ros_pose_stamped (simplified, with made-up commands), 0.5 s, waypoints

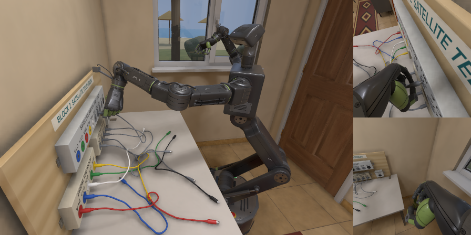R 324 -234 406, 4 57 -82, 100 -9 -1, 10, tips 17 29 107, 17 65 108, 7 44 74, -10 40 66, -21 40 59. L 610 476 202, 55 -6 -84, 49 -79 38, 1, tips 18 -35 106, 20 -57 108, 6 -45 63, -10 -43 56, -22 -42 51. Base. Camera 56 1074 574, 28 -85 -45, -94 -33 3
right_pose: {position: {x: 0.3243, y: -0.2343, z: 0.4062}, orientation: {x: -0.703, y: -0.645, z: -0.218, w: 0.205}}
right_gripper: {position: 0.0103}
right_thumb: {thumb_x: 0.0173, thumb_y: 0.0291, thumb_z: 0.1067}
right_index: {index_x: 0.0174, index_y: 0.0653, index_z: 0.1081}
right_middle: {middle_x: 0.0066, middle_y: 0.0435, middle_z: 0.0744}
right_ring: {ring_x: -0.0100, ring_y: 0.0401, ring_z: 0.0663}
right_little: {little_x: -0.0211, little_y: 0.0395, little_z: 0.0594}
left_pose: {position: {x: 0.6097, y: 0.4765, z: 0.2019}, orientation: {x: 0.909, y: 0.304, z: 0.260, w: 0.120}}
left_gripper: {position: 0.0013}
left_thumb: {thumb_x: 0.0178, thumb_y: -0.0347, thumb_z: 0.1060}
left_index: {index_x: 0.0198, index_y: -0.0565, index_z: 0.1078}
left_middle: {middle_x: 0.0063, middle_y: -0.0454, middle_z: 0.0628}
left_ring: {ring_x: -0.0102, ring_y: -0.0432, ring_z: 0.0557}
left_little: {little_x: -0.0221, little_y: -0.0421, little_z: 0.0507}
base: {forward: 0.0000, left: 0.0000, turn_left: 0.000}

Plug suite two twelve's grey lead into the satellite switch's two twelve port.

right_pose: {position: {x: 0.3247, y: -0.2341, z: 0.4060}, orientation: {x: -0.703, y: -0.644, z: -0.218, w: 0.206}}
right_gripper: {position: 0.0107}
right_thumb: {thumb_x: 0.0181, thumb_y: 0.0288, thumb_z: 0.1066}
right_index: {index_x: 0.0173, index_y: 0.0651, index_z: 0.1081}
right_middle: {middle_x: 0.0066, middle_y: 0.0436, middle_z: 0.0746}
right_little: {little_x: -0.0208, little_y: 0.0396, little_z: 0.0595}
left_pose: {position: {x: 0.6118, y: 0.4768, z: 0.2037}, orientation: {x: 0.908, y: 0.303, z: 0.262, w: 0.120}}
left_gripper: {position: 0.0000}
left_thumb: {thumb_x: 0.0219, thumb_y: -0.0529, thumb_z: 0.0960}
left_index: {index_x: 0.0227, index_y: -0.0396, index_z: 0.0959}
left_middle: {middle_x: 0.0063, middle_y: -0.0454, middle_z: 0.0629}
left_ring: {ring_x: -0.0107, ring_y: -0.0427, ring_z: 0.0556}
left_little: {little_x: -0.0214, little_y: -0.0412, little_z: 0.0508}
base: {forward: 0.0002, left: 0.0001, turn_left: 0.000}
